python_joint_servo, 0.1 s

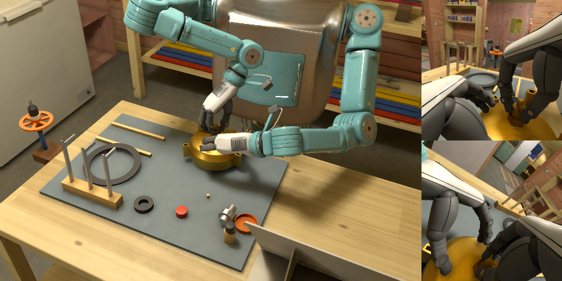R joints 116 16 -110 129 77 -101 153, 389 -100 108, 1 0 -100, 75 -66 0, 12, tips 16 32 124, 21 58 125, 4 61 126. L joints 50 9 -41 85 86 -75 2, 420 -82 87, -61 -43 -66, -50 86 -9, 67, tips 16 -5 124, 21 -87 125, 5 -88 126. Torso joints 287. Base. Camera 1243 112 792, -75 -20 -64, -27 96 1
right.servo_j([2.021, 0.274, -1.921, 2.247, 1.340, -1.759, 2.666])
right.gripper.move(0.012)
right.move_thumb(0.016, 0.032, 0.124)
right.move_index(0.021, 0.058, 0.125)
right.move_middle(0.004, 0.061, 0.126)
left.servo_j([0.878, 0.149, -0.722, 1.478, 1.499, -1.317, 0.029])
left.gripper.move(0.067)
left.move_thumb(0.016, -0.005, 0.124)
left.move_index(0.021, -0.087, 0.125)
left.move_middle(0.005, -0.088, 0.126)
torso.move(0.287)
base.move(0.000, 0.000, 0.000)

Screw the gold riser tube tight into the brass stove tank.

right.servo_j([2.026, 0.286, -1.925, 2.264, 1.320, -1.749, 2.640])
right.gripper.move(0.010)
right.move_thumb(0.016, 0.031, 0.124)
right.move_index(0.021, 0.059, 0.125)
right.move_middle(0.004, 0.062, 0.126)
left.servo_j([0.875, 0.152, -0.727, 1.473, 1.490, -1.320, 0.029])
left.move_thumb(0.010, -0.004, 0.124)
left.move_middle(0.002, -0.086, 0.125)
